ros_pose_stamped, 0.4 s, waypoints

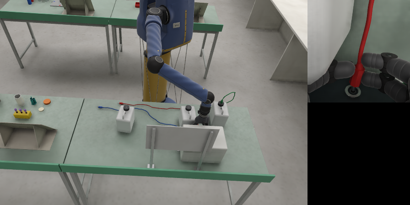R 884 -341 68, 5 -3 -100, 47 88 0, 7, tips 0 -17 158, 15 12 160, -15 14 160. Base. Camera 1556 -1356 1577, -54 43 -73, 58 81 5
pose: {position: {x: 0.8839, y: -0.3406, z: 0.0684}, orientation: {x: 0.240, y: 0.970, z: -0.007, w: 0.029}}
gripper: {position: 0.0070}
thumb: {thumb_x: 0.0000, thumb_y: -0.0166, thumb_z: 0.1584}
index: {index_x: 0.0152, index_y: 0.0120, index_z: 0.1601}
middle: {middle_x: -0.0152, middle_y: 0.0139, middle_z: 0.1603}
base: {forward: 0.0000, left: 0.0000, turn_left: 0.000}

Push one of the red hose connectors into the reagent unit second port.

pose: {position: {x: 0.8907, y: -0.3450, z: 0.0697}, orientation: {x: 0.240, y: 0.970, z: -0.007, w: 0.029}}
gripper: {position: 0.0000}
thumb: {thumb_x: 0.0000, thumb_y: 0.0031, thumb_z: 0.1462}
index: {index_x: 0.0152, index_y: -0.0048, index_z: 0.1507}
middle: {middle_x: -0.0152, middle_y: -0.0039, middle_z: 0.1503}
base: {forward: 0.0000, left: 0.0001, turn_left: 0.000}
